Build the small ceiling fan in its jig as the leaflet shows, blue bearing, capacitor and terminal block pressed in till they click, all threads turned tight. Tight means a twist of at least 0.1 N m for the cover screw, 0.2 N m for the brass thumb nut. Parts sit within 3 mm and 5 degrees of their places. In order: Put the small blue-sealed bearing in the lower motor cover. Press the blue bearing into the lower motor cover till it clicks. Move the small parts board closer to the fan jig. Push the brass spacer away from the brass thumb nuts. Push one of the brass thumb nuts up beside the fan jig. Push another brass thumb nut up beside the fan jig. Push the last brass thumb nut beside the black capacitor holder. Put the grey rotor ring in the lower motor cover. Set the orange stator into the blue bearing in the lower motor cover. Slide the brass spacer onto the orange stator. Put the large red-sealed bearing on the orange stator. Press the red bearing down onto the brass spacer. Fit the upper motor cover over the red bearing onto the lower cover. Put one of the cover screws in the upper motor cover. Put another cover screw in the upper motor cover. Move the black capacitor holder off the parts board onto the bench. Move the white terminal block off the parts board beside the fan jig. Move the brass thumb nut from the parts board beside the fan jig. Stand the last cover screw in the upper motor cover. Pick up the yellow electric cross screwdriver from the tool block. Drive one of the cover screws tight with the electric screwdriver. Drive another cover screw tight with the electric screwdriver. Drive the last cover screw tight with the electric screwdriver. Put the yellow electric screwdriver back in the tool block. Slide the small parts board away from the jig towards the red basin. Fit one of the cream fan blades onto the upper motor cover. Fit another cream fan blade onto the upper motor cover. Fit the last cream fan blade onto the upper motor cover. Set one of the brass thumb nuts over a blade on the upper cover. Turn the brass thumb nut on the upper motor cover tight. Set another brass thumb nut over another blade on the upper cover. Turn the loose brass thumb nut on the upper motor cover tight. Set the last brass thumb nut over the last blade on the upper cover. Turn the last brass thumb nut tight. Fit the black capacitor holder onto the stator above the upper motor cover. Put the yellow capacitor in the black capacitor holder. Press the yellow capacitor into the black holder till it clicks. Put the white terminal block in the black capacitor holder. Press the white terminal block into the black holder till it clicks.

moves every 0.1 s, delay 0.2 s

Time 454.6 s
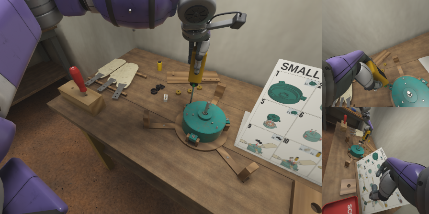C548 R615546260500600500468500595016t517525606i517569608m506544574r490540566e608535178 L526569354504600498479499402036t516480625i521429625m504429625r488434622e443516326 E532547

L499499499500464501500t500471492m500508498e535494497
L499500499500480501500
hold
hold
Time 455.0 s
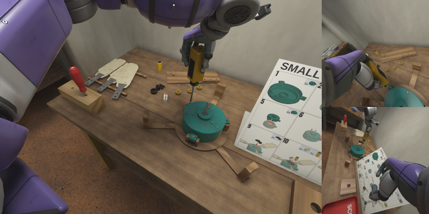C548 R615546260500600500467500595016t517525606i517569608m506544574r490540566e608535178 L526569354505600501543499410036t515480625i521429625m504429625r488434622e460514326 E532547

hold
hold
Lt501472492i500516496r501503499
hold
hold
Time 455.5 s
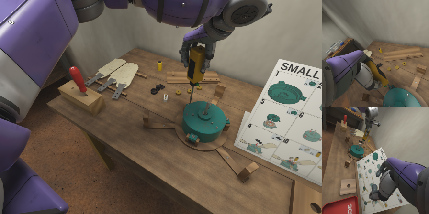C548 R615546260500600500467500595016t517525606i517569608m506544574r490540566e608535177 L526569354504600501548499413036t515480625i521429625m504429626r488433622e462513325 E532547

L501501499499499500500t501473493
L501504499499499501500
L501506500
L500505500500502500500
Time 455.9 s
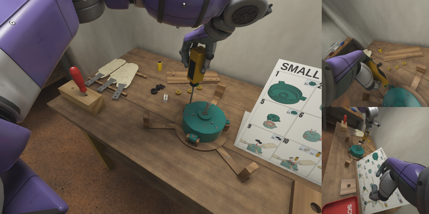C548 R615546260500600500468500595016t517525606i517569608m506544574r490540566e608535177 L526570354504600501549499413036t515480625i521429626m504429626r488433622e462513325 E532547

L500504500500513500500
L500503499500527500500
L500503500500541500500e462502502
L499503499499550500500
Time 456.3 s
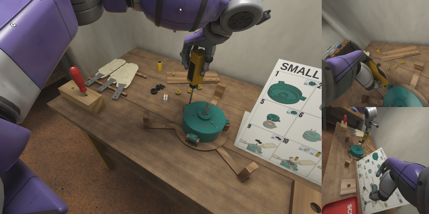C548 R615546260500600500467500595016t517525606i517569608m506544574r490540566e608535178 L527572354503600500538499408036t515480625i521429626m504429625r488433622e461514326 E532547

L499503499499555500500e451507498
L499503499500555499500
L499503499500553499500
L499503499500552500500e472513496
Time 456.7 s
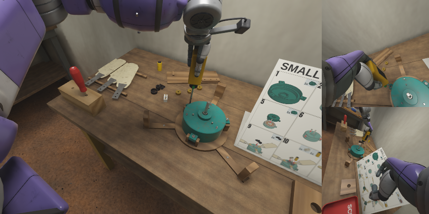C548 R615546260500600500467500595016t517525606i517569608m506544574r490540566e608535178 L527571354503600498469499405036t515480625i521429626m504429625r488433622e444516326 E532547

L499503499499550500500
L499503500499548499500t502472492r500502500
L499503500499547499500
L499503500500546500500
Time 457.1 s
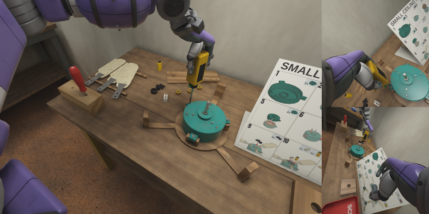C548 R615545260500600500468500595016t517525606i517569608m506544574r490540566e608535178 L526571353501600497413499450036t515480625i521429626m504429625r488433622e433520325 E532547

L499503500500548500500t502470491i499517495r500503499
L500503500499551500500
L500503499499554500500
L500503499499555500500i499518495m500509497r501503499
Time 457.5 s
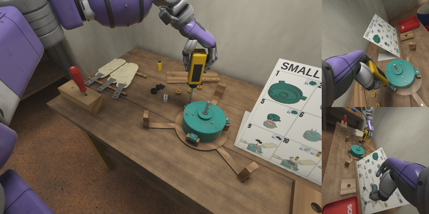C548 R615545260500600500468500595016t517525606i517569608m506544574r490540566e608535178 L526571353499600497401500515036t515480625i521429625m504429625r488433622e437527327 E532547

L499503499500555500500t502469490e564499500
L499502499500547500500m500510497
L500502500500538500500i500519495
L500502500499521501500
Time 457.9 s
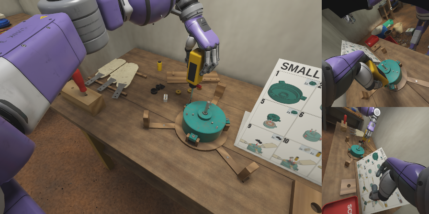C548 R615546260500600500467500595016t517525606i517569608m506544574r490540566e608535178 L526572353498600498439500580036t516480624i520429625m504429625r488434622e458530328 E532547

L500502499500508501500
hold
hold
L500497500
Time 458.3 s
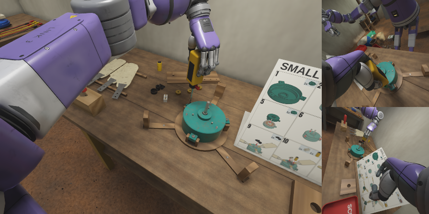C548 R615546260500600500467500595016t517525606i517569608m506544574r490540566e608535178 L526572353498600499462500592036t516480624i521429625m504429625r488434622e473529326 E532547

L500493500500498500500
L501492500500487500500
L500494500500474500500t501470491i499518495e463497507
L499497500500459500500e444499507
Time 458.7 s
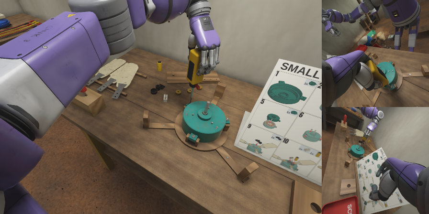C548 R615546260500600500467500595016t517525606i517569608m506544574r490540566e608535177 L525570353497600499459500591036t516480624i521429626m504429625r488434622e472528326 E532547

L499498500499449500500
L500497499499444499500t500471492m501509498r500502500e436495498
L501499499500444500500
L501498499500448499500
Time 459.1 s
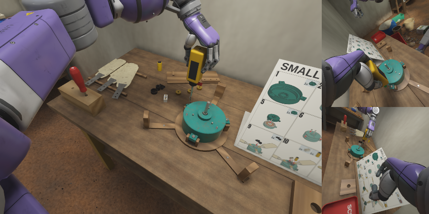C548 R615546260500600500467500595016t517525606i517569608m506544574r490540566e608535177 L526570353497600497414499552036t516480624i520429625m504429625r488434622e453528328 E532547

L501498500500450499500t501473493i500517496r501504499
L501498500500452499500i500516496m500509497
L501498500500453499500t501474493m500508497e492481495
L501499500500453499500t501474493i499514496r500503499
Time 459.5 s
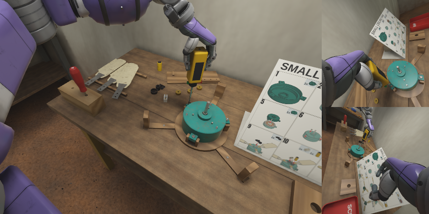C548 R615546260500600500467500595016t517525606i517569608m506544574r490540566e608535177 L526569353499600496402499480036t515480625i521429626m504429626r488433622e434524326 E532547

L501498500500452500500t501475494e509491501
L501499501500449500500t502473493i499515496m500508498
L501499501500446500500t502471492i500516496
L501498501500445500500t502470492m500509498
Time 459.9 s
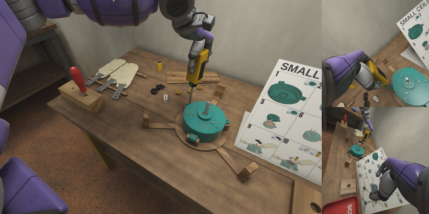C548 R615546260500600500467500595016t517525606i517569608m506544574r490540566e608535178 L526569353502600497436499423037t515481625i521429625m504429625r488434622e433518325 E532547

L501498501500444501500e549490503
L500499501500446501500e550487499
L500499500500453501500t502472492
L499499500500465501500t502474493i499516496m500509497
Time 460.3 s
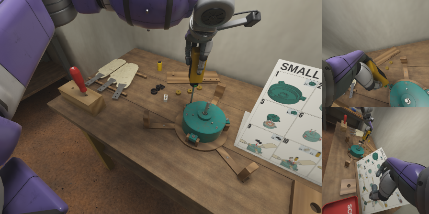C548 R615546260500600500468500595016t517525606i517569608m506544574r490540566e608535178 L527570354504600499509498400036t515480625i521429626m504429626r488433622e448516326 E532547

L499498500500481501500
L499500499500493501500
L500500499t501475493i499515496m501508497
hold
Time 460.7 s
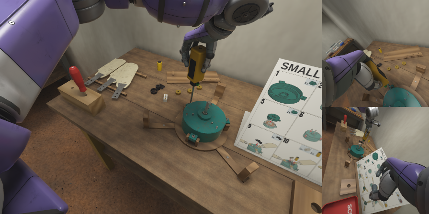C548 R615545260500600500467500595016t517525606i517569608m506544574r490540566e608535178 L526569354503600501549499413036t516480625i521429626m504429626r488434622e462513325 E532547

hold
Lt501472493i500516496
Lt501471492i500517496
hold
hold
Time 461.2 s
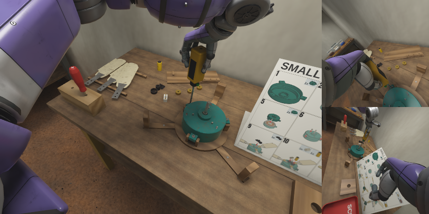C548 R615545260500600500467500595016t517525606i517569608m506544574r490540566e608535178 L526569354503600501549499413036t516480625i521429626m504429625r488434622e463514325 E532547

L499501500
L499503501t501473493i499516496
L499505501e499500500
L500505500501502499500e497499500
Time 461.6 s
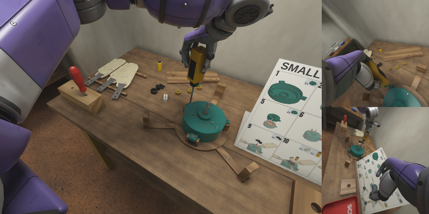C548 R615546260500600500467500595016t517525606i517569608m506544574r490540566e608535178 L526570354503600501549499413036t516480625i521429626m504429626r488434622e462514325 E532547

L501504499501514499500e488499501
L500503499500527500500e476500502
L499503500499540500500
L500503500500550500500
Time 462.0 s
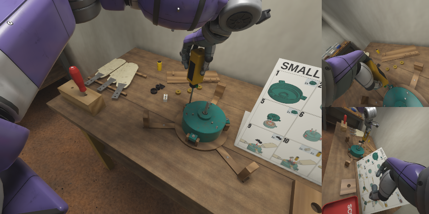C548 R615545260500600500467500595016t517525606i517569608m506544574r490540566e608535178 L526571354504600501537500407036t516480625i521429626m504429625r488434622e460514326 E532547

L500503499500555500500e450508498
L500503498500555500500
L500503499500554500500
L499503500500553500500e473512496
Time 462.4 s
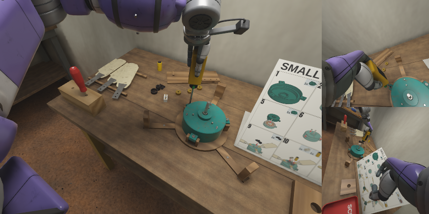C548 R615546260500600500467500595016t517525606i517569608m506544574r490540566e608535178 L527571354503600499469500405036t516480625i521429626m504429625r488434622e444516326 E532547

L499503500500549500500
L499503500500546500500
L500503500499545500500
L500502500499545500500
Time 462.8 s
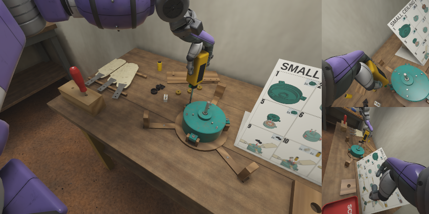C548 R615546260500600500467500595016t517525606i517569608m506544574r490540566e608535178 L527572354501600498413500451036t516480625i521429626m504429625r488434622e432520325 E532547

L500502499499547500500
L499503499500550500500
L499503499500554500500
L499502499499556500500
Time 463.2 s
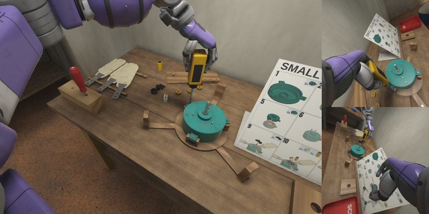C548 R615546260500600500468500595016t517525606i517569608m506544574r490540566e608535178 L526571353499600497401500513036t516480625i521429626m504429625r488434622e436526327 E532547

L500503499499556500500e566502501
L500502499499549500500
L500502499500538501500
L500502499500522501500t500472492i500517495
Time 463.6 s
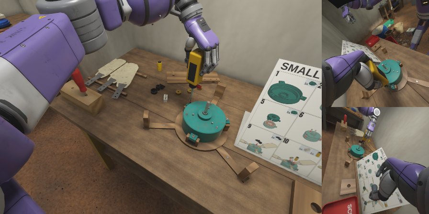C548 R615546260500600500467500595016t517525606i517569608m506544574r490540566e608535178 L526572353499600498438501579036t516480625i521429626m504429625r488434622e457530328 E532547

L500502499500509501500
hold
Lt501470491m500509497r501503499
L500501500t501469491i499518495
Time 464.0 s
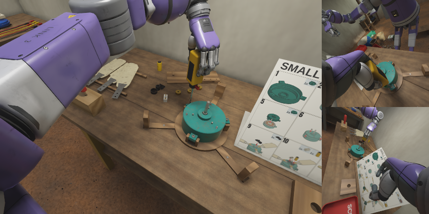C548 R615546260500600500467500595016t517525606i517569608m506544574r490540566e608535178 L526572353498600499462500592036t515480624i521429626m504429625r488434622e472529326 E532547

L500498500
L500494500500499500500
L501492499500488500500
L501492499500475500500t501470492i499517496m500509498e465496507
L499496500500461500500e445497506
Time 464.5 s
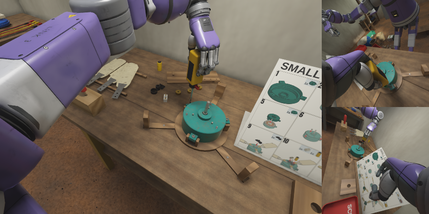C548 R615546260500600500467500595016t517525606i517569608m506544574r490540566e608535177 L525571353498600499461500592036t515480625i521429626m504429625r488434622e472529326 E532547

L500498500499450500500t501472492i500516496e437498503
L500498500499445499500t501474493m500508498r500503499
L501498500500445499500t501476494i500514496r500502499
L501497500500446499500t501477495m500507498e455489492
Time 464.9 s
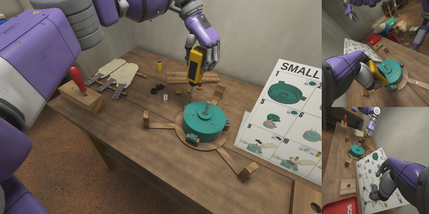C548 R615546260500600500467500595016t517525606i517569608m506544574r490540566e608535177 L526570353497600498421499561036t515480625i521429626m504429626r488433622e453528328 E532547

L501498499500449499500t501478495i499513497
L501498500500452499500t501479495r501501500e479482492
L501498500500453499500t501478495
L501498500499453499500t501475494i499514497
